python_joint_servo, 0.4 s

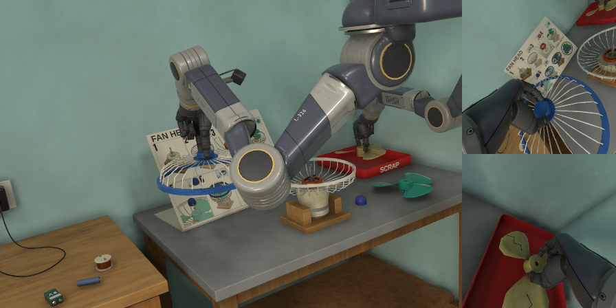R joints 11 50 -4 42 -6 -56 14, 706 -318 73, 0 -1 -100, 94 -34 1, 23, tips 16 20 124, 15 71 125, 7 45 63, -10 43 56, -22 42 51. L joints 82 60 -53 99 73 -91 -19, 443 411 271, 0 0 -100, -94 34 0, 33, tips 16 -22 124, 24 -71 126, 6 -71 125, -10 -43 56, -22 -42 51. Torso joints 595. Base. Camera -560 848 541, 86 -43 -25, -47 -87 -12
right.servo_j([0.188, 0.879, -0.076, 0.735, -0.101, -0.976, 0.251])
right.gripper.move(0.023)
right.move_thumb(0.016, 0.020, 0.124)
right.move_index(0.015, 0.071, 0.125)
right.move_middle(0.007, 0.045, 0.063)
right.move_ring(-0.010, 0.043, 0.056)
right.move_little(-0.022, 0.042, 0.051)
left.servo_j([1.429, 1.045, -0.930, 1.721, 1.268, -1.589, -0.331])
left.gripper.move(0.033)
left.move_thumb(0.016, -0.022, 0.124)
left.move_index(0.024, -0.071, 0.126)
left.move_middle(0.006, -0.071, 0.125)
left.move_ring(-0.010, -0.043, 0.056)
left.move_little(-0.022, -0.042, 0.051)
torso.move(0.595)
base.move(0.000, 0.000, 0.000)

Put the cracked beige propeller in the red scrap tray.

right.servo_j([0.188, 0.857, -0.080, 0.658, -0.117, -0.877, 0.270])
right.gripper.move(0.008)
right.move_thumb(0.017, 0.032, 0.122)
right.move_index(0.016, 0.059, 0.123)
right.move_little(-0.021, 0.041, 0.052)
left.servo_j([1.429, 1.046, -0.929, 1.721, 1.269, -1.589, -0.331])
left.gripper.move(0.019)
left.move_thumb(0.019, -0.060, 0.109)
left.move_index(0.021, -0.050, 0.119)
left.move_middle(0.007, -0.052, 0.117)
left.move_little(-0.021, -0.042, 0.051)
